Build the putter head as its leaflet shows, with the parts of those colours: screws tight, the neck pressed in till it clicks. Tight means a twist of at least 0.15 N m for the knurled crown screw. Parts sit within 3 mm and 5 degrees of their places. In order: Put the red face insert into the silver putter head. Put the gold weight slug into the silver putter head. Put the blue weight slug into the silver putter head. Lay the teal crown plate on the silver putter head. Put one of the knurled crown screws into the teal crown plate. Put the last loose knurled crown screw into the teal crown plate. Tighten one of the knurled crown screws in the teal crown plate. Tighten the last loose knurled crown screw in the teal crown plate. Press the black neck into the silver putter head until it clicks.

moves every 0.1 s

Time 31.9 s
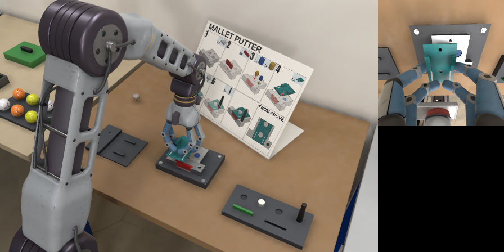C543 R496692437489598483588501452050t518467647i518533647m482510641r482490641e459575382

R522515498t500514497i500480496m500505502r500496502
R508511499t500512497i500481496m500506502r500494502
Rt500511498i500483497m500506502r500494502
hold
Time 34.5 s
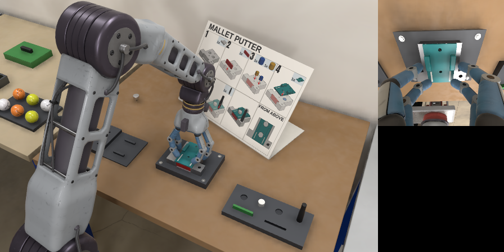C543 R500698436490598482588500452071t518456647i518543647m482531646r482469646e464578386

Rt500498500i500503500m500513501r500487501
Rt500501500i500498500
R499495500t500504500i500495500m500494500r500506500
R497486500500498500500t500507500i500493500m500488500r500512500
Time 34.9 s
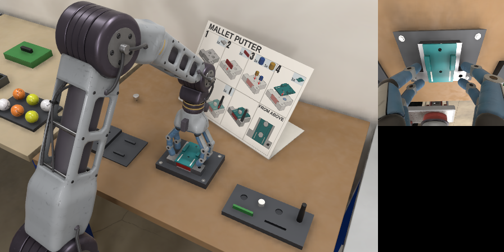C543 R500697436490598482588500452075t518455646i518546646m482542647r482458647e464578386

R486481500500494500500t500510500i500491500m500488500r500512500
R470483500501488500500t500511500i500489500m500496500r500504500
R457489499501484500500t500505500i500489500m500497500r500503500
R453495499501482499500t500505500i500495500m500498500r500502500
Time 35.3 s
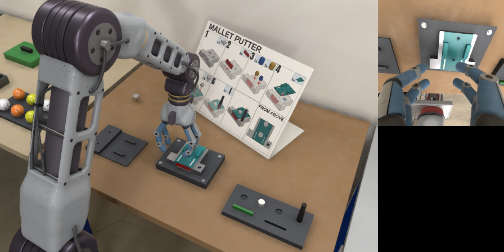C543 R489691436493598482594500466052t518466647i518535646m482532647r482468647e456574381

R452499499501482500500t500504500i500495500
R451499499501482500500t500505499i500495499m500493499r500507499
R451499499501482500500t500501500i500499500m500499500r500501500
R451499499501482500500i500499500
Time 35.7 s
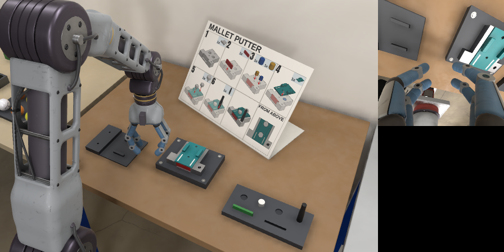C543 R469690436499598482600499492043t518471646i518529646m482527646r482473646e446571377

R451500499501482501500
R451500499502482501500
R451500499502482501500m500501500r500499500
R451500499501482501500
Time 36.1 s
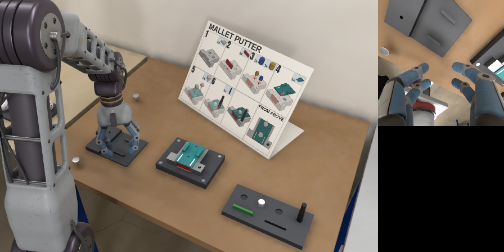C543 R451690435503599484599499515044t518470647i518530646m482529647r482471647e438569373

R451501499501483501500
R452500499501483501500
R452502499501483502500
R453506499501483502500
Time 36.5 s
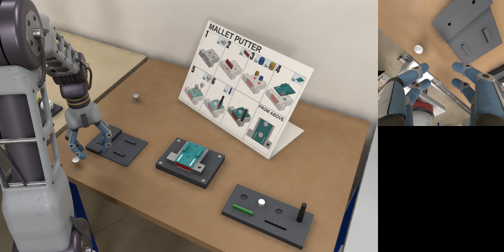C543 R430690435507599487592499539044t518470647i518530646m482530647r482470647e431568371

R462512498501488501500
R477517499500494501500
R490516500
R497509500
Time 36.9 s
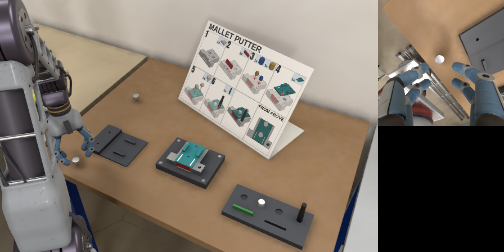C543 R417697435507599488585500552044t518470647i518530646m482530647r482470647e427570375

hold
hold
hold
R500507500t500503500i500497500m500496500r500504500
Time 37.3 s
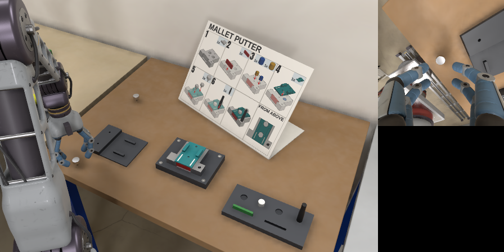C543 R417697435507599489585500552044t518470647i518530646m482530647r482470647e427570375

R500515500t500502500i500498500m500497500r500503500
R500519500t500507499i500490498m500489498r500511498
R500516500t500502500i500498500m500498500r500502500
R500510499t500503499i500496499m500495499r500505499
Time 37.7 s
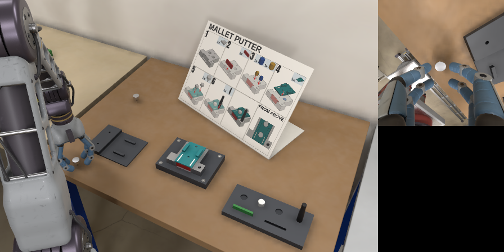C543 R417704435507599488585500552033t518475646i518524646m482523646r482477646e426572380

R500504499t500500501i500502501m500503501r500497501
hold
hold
Rt500501500i500500501m500498500r500501500
R500501500t500505500i500496500m500494500r500506500
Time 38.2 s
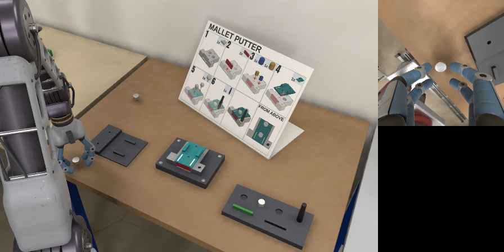C543 R417705434507599489585500552034t518475647i518525647m482524647r482475647e425572381

Rt500508500i500492500m500491500r500509500
Rt500506500i500490500m500495500r500505500
Rt500506500i500495500m500495500r500505500
Rt500505500i500495500m500496500r500504500
